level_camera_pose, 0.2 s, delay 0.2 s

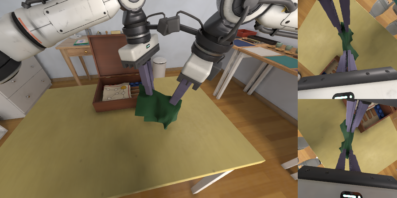R 86 245 274, -20 96 20, 49 -8 87, 12. L 4 245 319, 18 98 -1, -49 8 -87, 4. Base. Head 0 42. Camera 432, 0 67 74, 100 0 0
R521561319480596520549492587012 L501561330518598499451508413004 B500500500 E500500

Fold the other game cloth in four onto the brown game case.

R516555323480595526531481593006 L493554330521597513469519407000
